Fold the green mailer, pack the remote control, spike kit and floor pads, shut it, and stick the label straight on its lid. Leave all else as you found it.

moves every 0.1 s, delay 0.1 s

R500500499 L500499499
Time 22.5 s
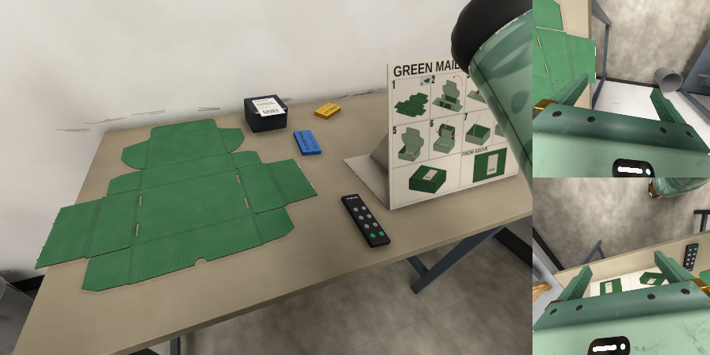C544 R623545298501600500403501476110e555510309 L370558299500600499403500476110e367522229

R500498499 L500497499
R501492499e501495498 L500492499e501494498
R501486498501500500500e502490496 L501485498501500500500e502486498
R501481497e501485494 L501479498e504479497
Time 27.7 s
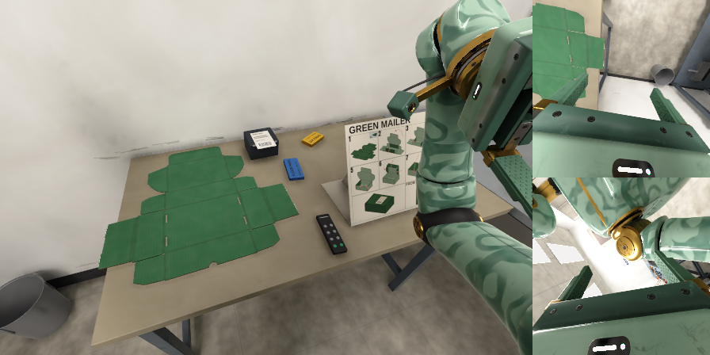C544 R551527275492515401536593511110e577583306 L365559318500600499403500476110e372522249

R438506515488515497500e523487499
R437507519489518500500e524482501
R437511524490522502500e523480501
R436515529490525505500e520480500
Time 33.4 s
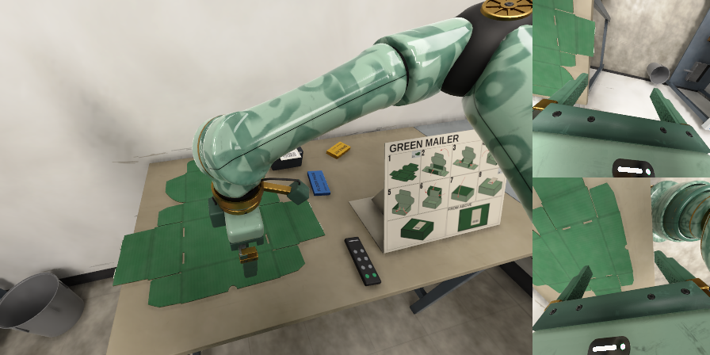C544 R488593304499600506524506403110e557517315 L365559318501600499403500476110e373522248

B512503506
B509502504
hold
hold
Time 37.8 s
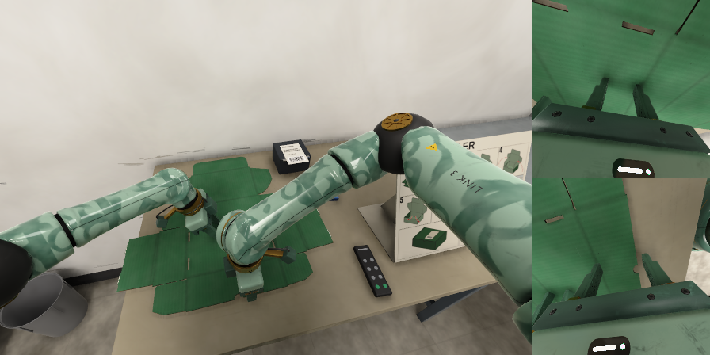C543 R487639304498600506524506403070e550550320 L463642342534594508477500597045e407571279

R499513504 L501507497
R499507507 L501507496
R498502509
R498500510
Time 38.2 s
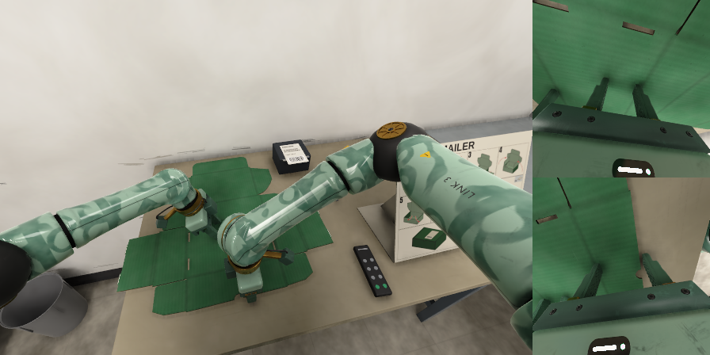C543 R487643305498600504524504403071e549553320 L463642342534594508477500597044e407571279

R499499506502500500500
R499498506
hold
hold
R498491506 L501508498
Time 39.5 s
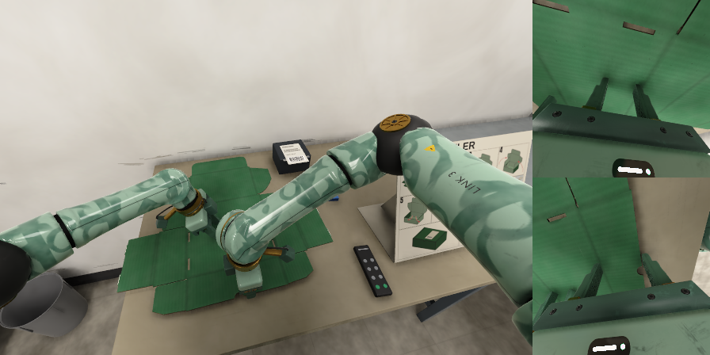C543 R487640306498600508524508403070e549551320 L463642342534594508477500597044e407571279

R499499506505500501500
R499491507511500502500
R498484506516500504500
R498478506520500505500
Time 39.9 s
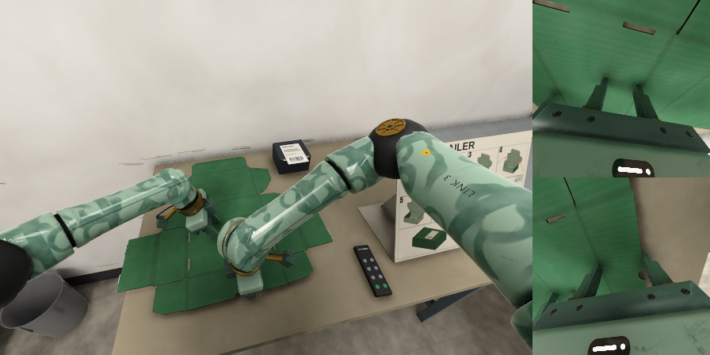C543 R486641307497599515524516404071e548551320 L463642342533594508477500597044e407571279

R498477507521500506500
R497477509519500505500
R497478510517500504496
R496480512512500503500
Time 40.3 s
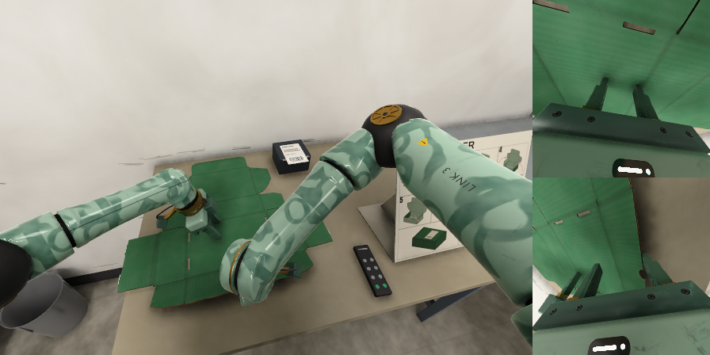C543 R486632308490590542522543412071e544546320 L463642342533594508477500597044e407571279

R496485514505501501493
R496492517495501499500
R496498519487500497492
R496503520480500495500
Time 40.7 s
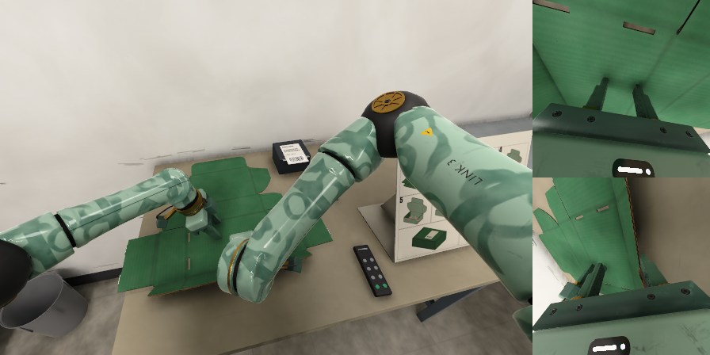C543 R485626312489588547521548415063e545541320 L463642342534594508477500597044e407571279

R496505520476500494497
R495505522476500495500
R494504523480500496500
R494504523485501497500
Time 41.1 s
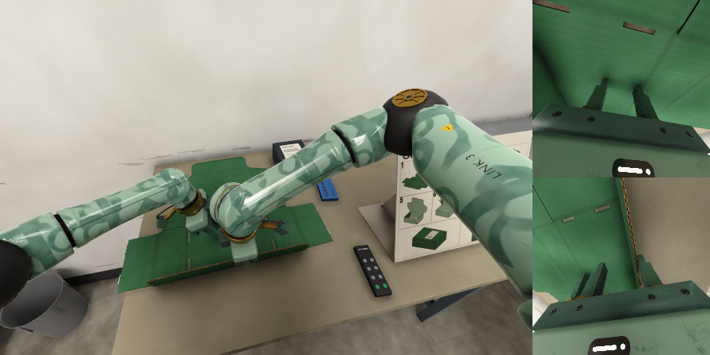C543 R483628320497599516524516404053e550542320 L463642342533594508477500597044e407571279

R494506523490501499500
R495509522496500500500
R495511520
R496514518501500500500
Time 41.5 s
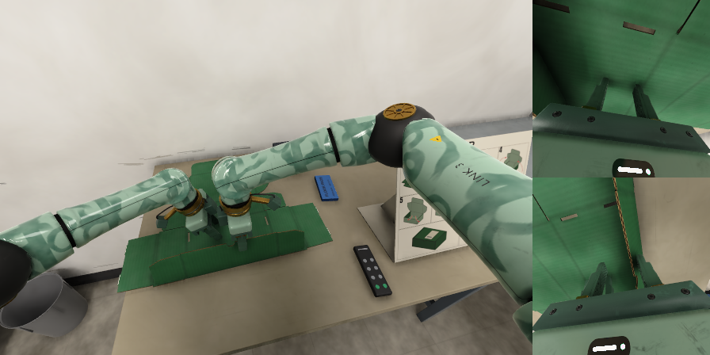C543 R481630328500600499524500403053e547547320 L463642342533594508477500597044e407571279

R497516516
R498511510
hold
hold
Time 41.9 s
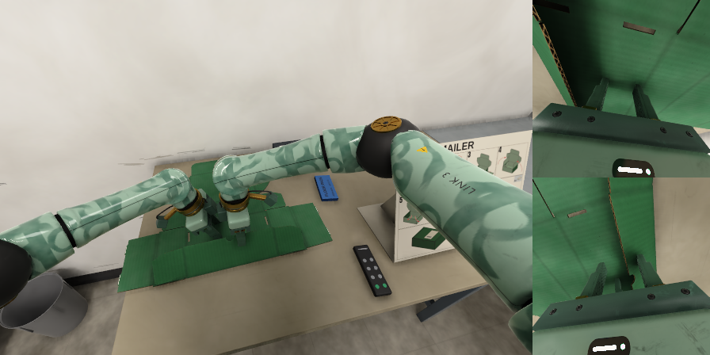C543 R479634334500600499524499403054e544551320 L463642342533594508477500597044e407572279

hold
hold
hold
hold
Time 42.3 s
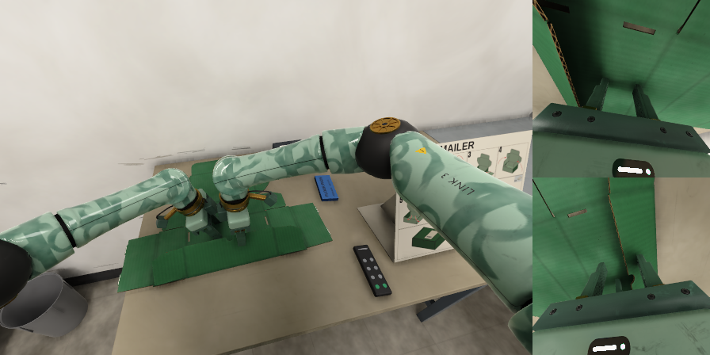C543 R479635334500600499524499403054e544552319 L463642342533594508477500597044e407571279

hold
R500504503
hold
R501499498501500500503
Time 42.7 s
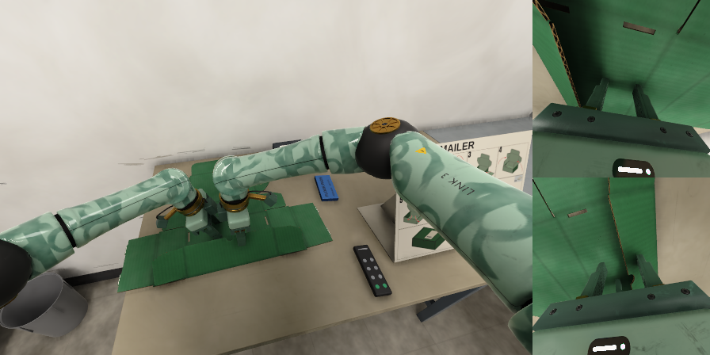C543 R479635334500600499524499403053e544552319 L463642342533594508477500597044e407571279

R503491489 L500509500
R510484480501500500503
R519480475
R529478473
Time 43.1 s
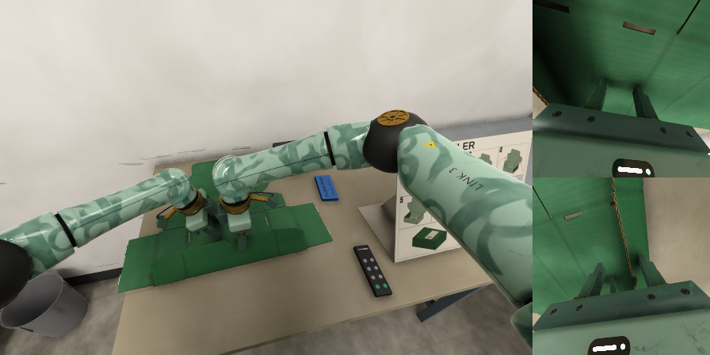C543 R481631329500600500524500403060e548548320 L463642342534594508477500597044e408571279

R536477470
R542479469500500500500
R547484470501500500500
R549492472503500501503
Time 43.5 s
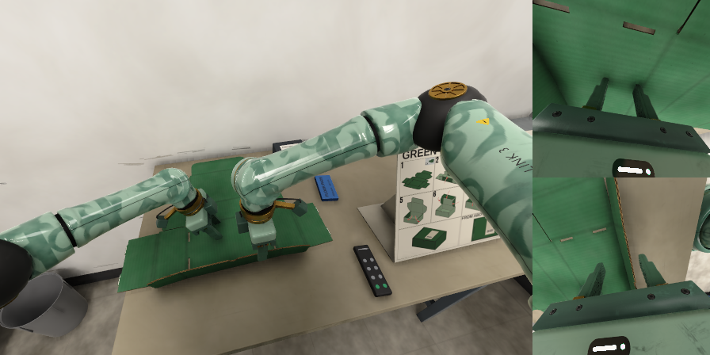C543 R493623319500600501524501403060e563538321 L463642342534594508477500597044e408571279

R549502473507500501500
R541516478512500502500
R527534488516500503500
R514543498517500504500
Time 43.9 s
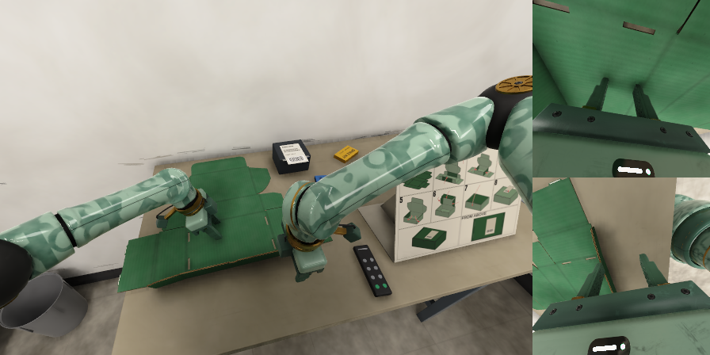C543 R515622306497599513524513404063e581537317 L463642342534594508477500597044e407571279

R504542504515500504500
R501530510511500503500e504536494
R504514520e513516493
R504503526e513500495
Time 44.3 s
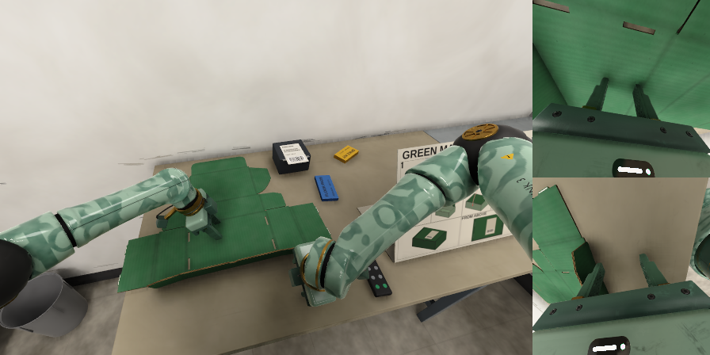C543 R519639307492594533523535409063e582554315 L463642342534594508477500597044e408571279

R500500526
R495500524498500499500
R491498522494500498500
R486498519490500498500
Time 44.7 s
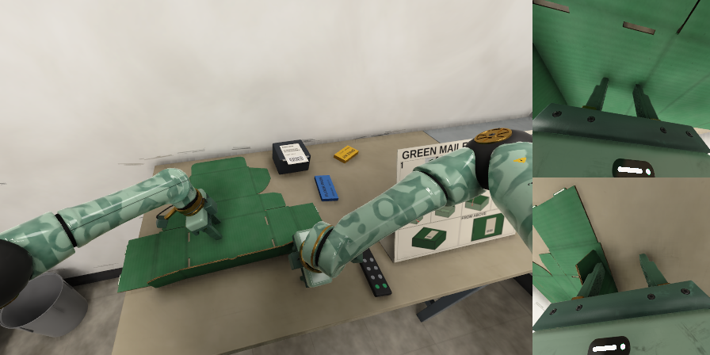C543 R519640317492594533523534409062e585553315 L463642342534594508477500597044e408571279

R482498516487501497500
R479499512487500497500
R476498507488500497500
R477499502488500498500
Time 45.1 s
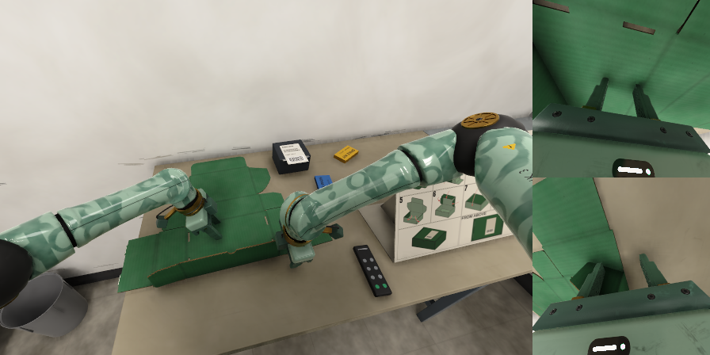C543 R512639324496599517524517404062e577548318 L463642342534594508477500597044e407571279

R479500499489500498500
R480500497491500498487
R480500496
R481500496499500500471
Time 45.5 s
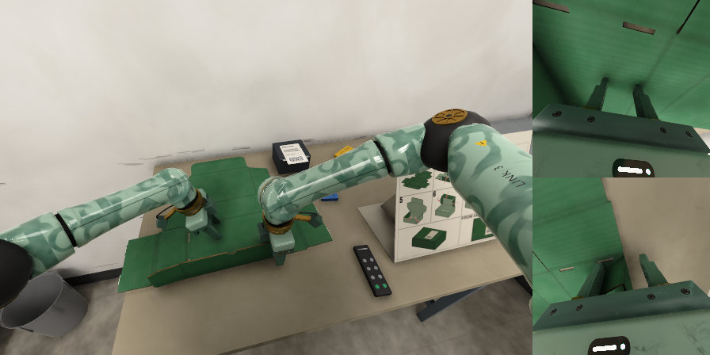C543 R503639324500600501524501403061e567549320 L463642342533594508477500597044e407571279

R484500496
R487500495500500500490
R490501494500500500484
R494501495500500500489
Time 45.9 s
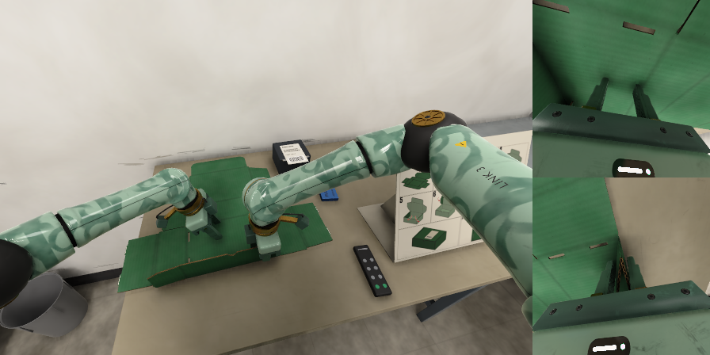C543 R496638321500600500523500403022e560549320 L463642342534594508477500597044e407571279

hold
hold
hold
R500497499499499500528
R501490498
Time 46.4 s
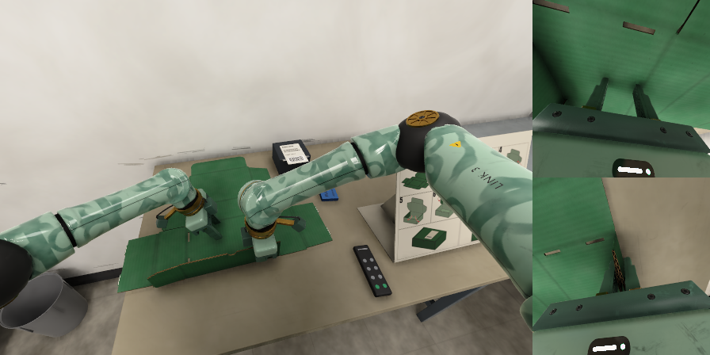C543 R495639320500600501523501403012e559549320 L463642342534594508477500597044e407571279

R503477500499500500526
R504465502
R505458510500504501504
R507458520500512501500
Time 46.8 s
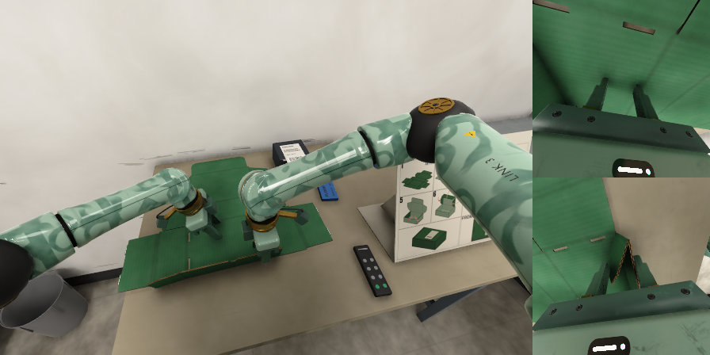C543 R496630320500600500524500403044e561543321 L463642342534594508477500597044e408571279

R510468529499520501504e514474497
R510484534499526502500e509487498
R510495535499529502503e507497499
R511500536499529502500e507500499
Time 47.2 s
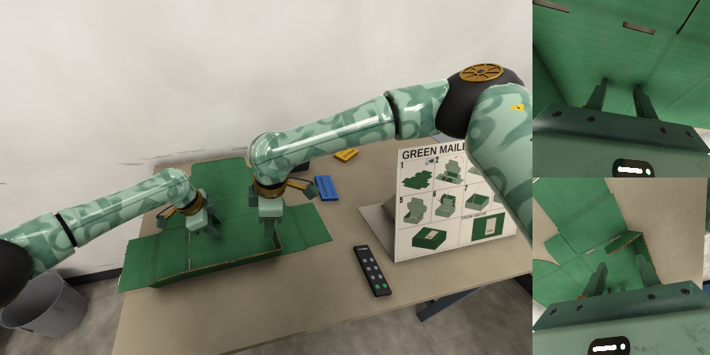C543 R499616331498600500497500400052e567533320 L463642342534594508477500597044e408571279

R511502536500529502503
R510504535500529502500
R508507533500528502504
R507511532500529502500
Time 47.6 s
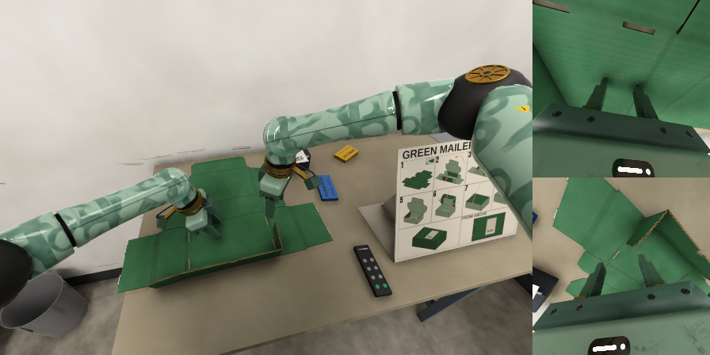C543 R504617345495600501455498411058e569534320 L463642342534594508477500597044e407571279

R505517530500529502503
R503521529501529502500
R502523527501528502503
R502525526501528502500
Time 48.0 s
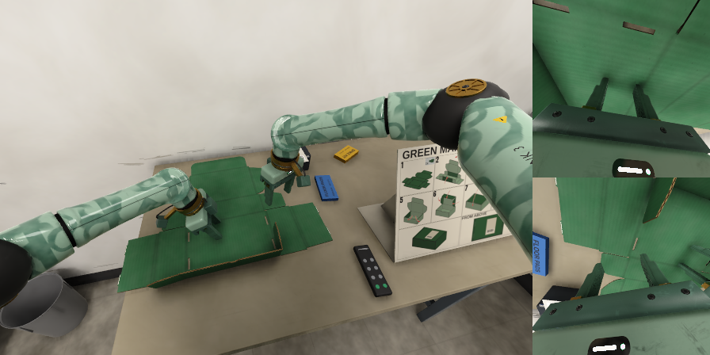C543 R506623358493600503422497438065e566539320 L463642342534594508477500597044e407571279

R501524523500525502500
R500521519500521502500
R500514513501514501500
hold
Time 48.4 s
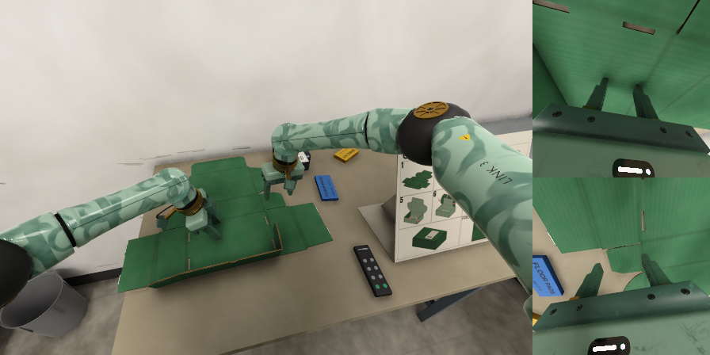C543 R507632368492600506404494471068e560547321 L463642342534594508477500597044e407571279

R499502501501501500503
hold
hold
R500500501
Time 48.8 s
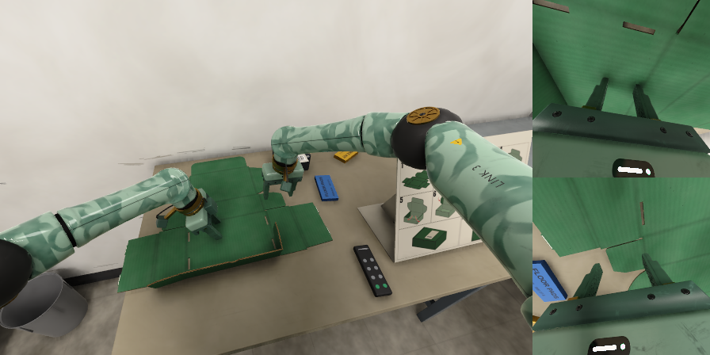C543 R507634369492599507403494476071e559548321 L463642342534594508477500597044e407571279

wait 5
R500501501
hold
R499501501
hold
hold
R499509503499499500500
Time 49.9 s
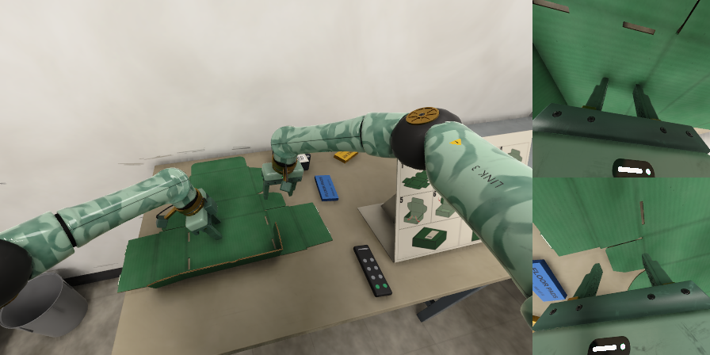C543 R507634370492599507403494476071e558548321 L463642342534594508477500597044e407571279

R497518505499498500500e488514498
R496522503500498500500e487514498
R495520501
R494512499
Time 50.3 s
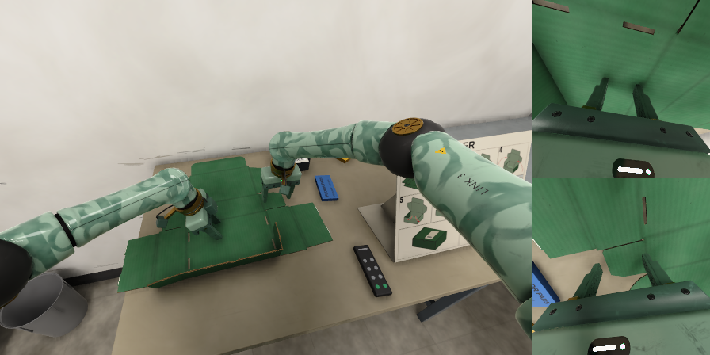C543 R506640371492599506404494474071e554553320 L463642342534594508477500597044e408571279

R491504498
R492501499
R495499499
hold
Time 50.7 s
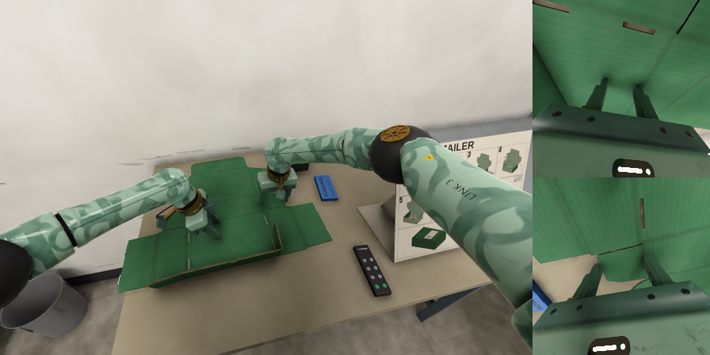C543 R503643370493600507404495474072e551555320 L463642342533594508477500597044e407571279

hold
R496499500
hold
hold
R495492499
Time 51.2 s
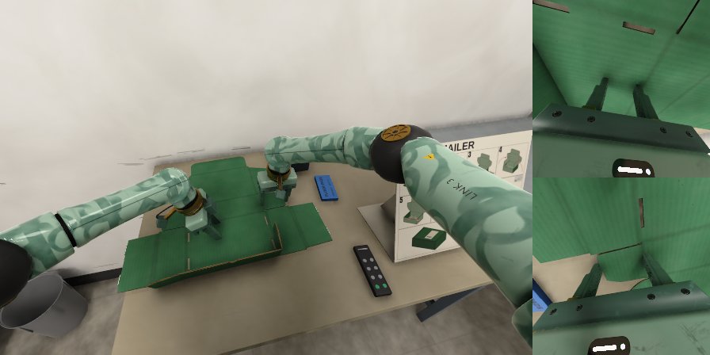C543 R503642370493599507404495474072e551554320 L463642342533594508477500597045e407571279

R494485499
R492481498
R492484498
R499498500499500503500
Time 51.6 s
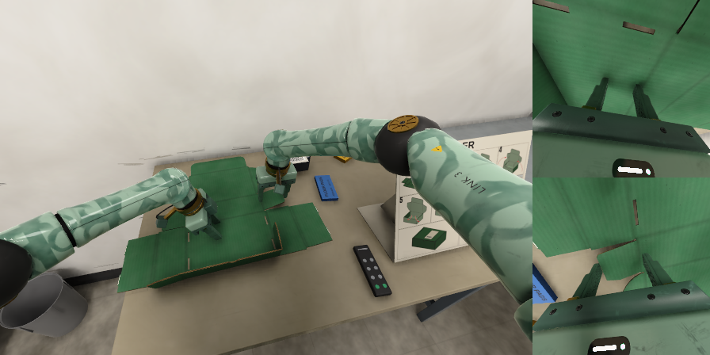C543 R502636370493599507404495474072e553551320 L463642342533594508477500597045e407571279

R507513502499500504500
R507519502
R504517501
R498509500500500503500
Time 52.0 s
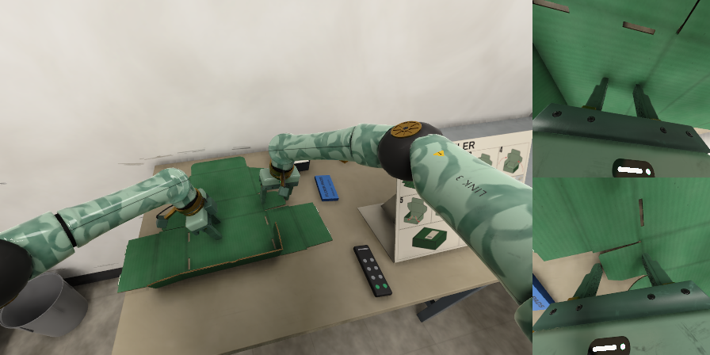C543 R504641370490599506404492474071e555553320 L463642342534594508477500597045e407571279

R495500500500500505500
R494491500499500511500
R495484500499501517500
R495480499499501520500e535496498
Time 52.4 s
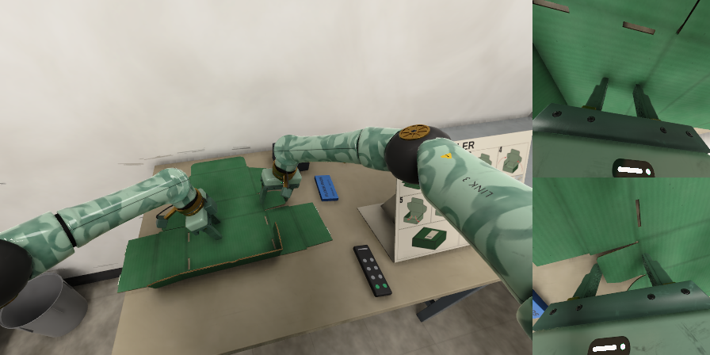C543 R503639370479598506405481474072e558555320 L463642342533594508477500597045e407571279

R494479499499501521500e533499496
R493479499499502520500
R493480498499502518496
R493483498499501512500
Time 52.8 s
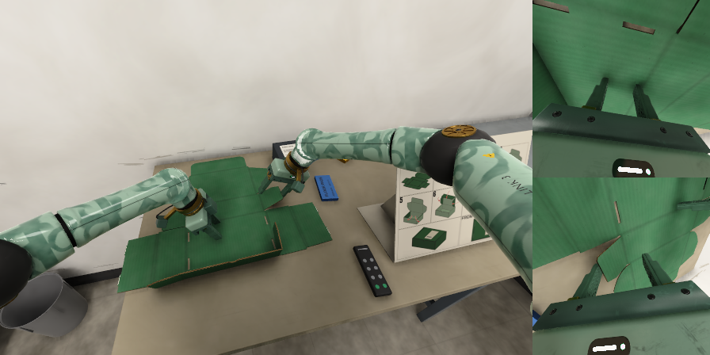C543 R501630370451587506414454477071e572554318 L463642342533594508477500597045e407571279

R491487498500501504492
R487493498502501494500
R485499497504500486493
R484505496506500479500
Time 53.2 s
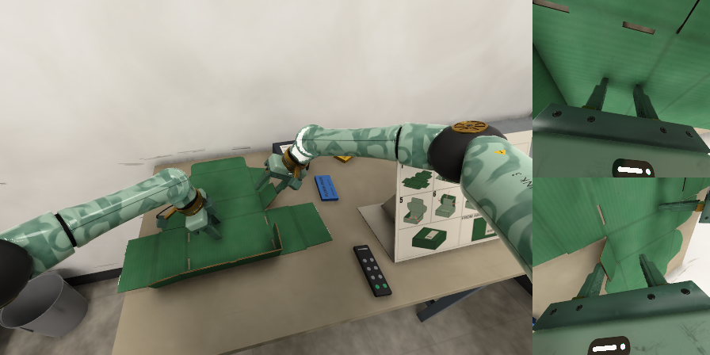C543 R496626368451587508414454477055e574552318 L463642342533594508477500597045e407571279

R483508496506500475495
R481508496506500477500e446481504
R479509496505500482496e448491500
R479510496504500488500
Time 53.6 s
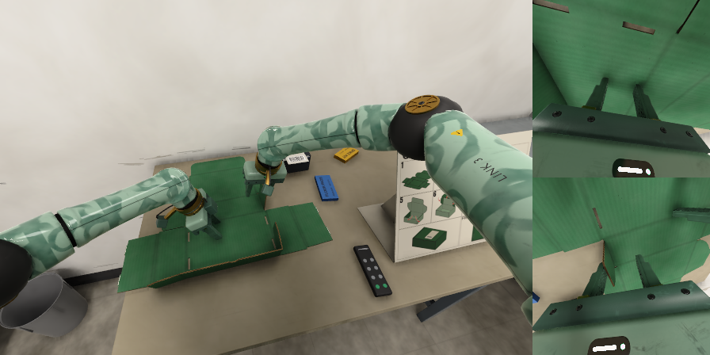C543 R489629366480597516405485474046e556543321 L463642342534594508477500597045e408571279

R480511496502500493500
R481513496501500497500
R483515496
R486516497
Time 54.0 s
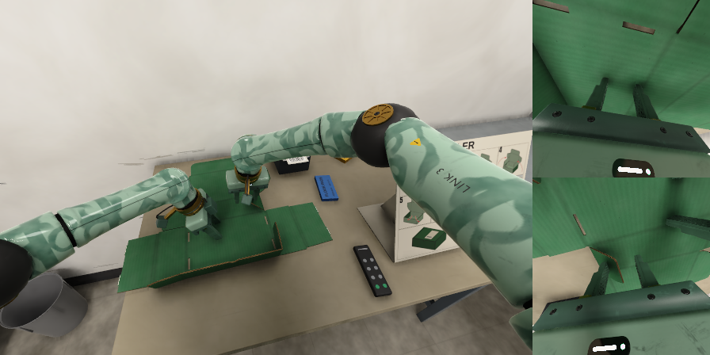C543 R481634364489598519404495474046e542546319 L463642342534594508477500597045e408571279

R490516498500500500500
R493514499
R496511499
R498506500
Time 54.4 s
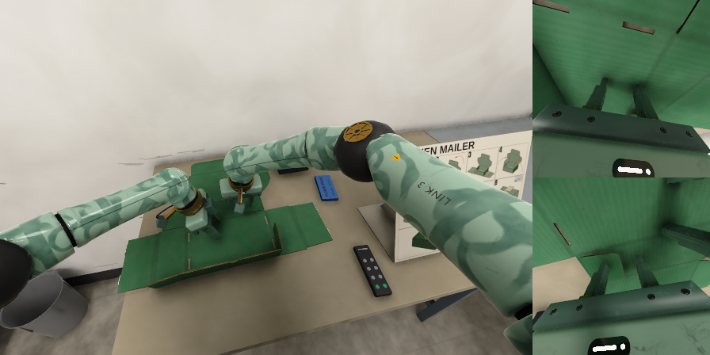C543 R477640363490598519404495474046e536551317 L463642342534594508477500597045e408571279

hold
hold
R502501492
R505499483e515491505
R507497475e518487506
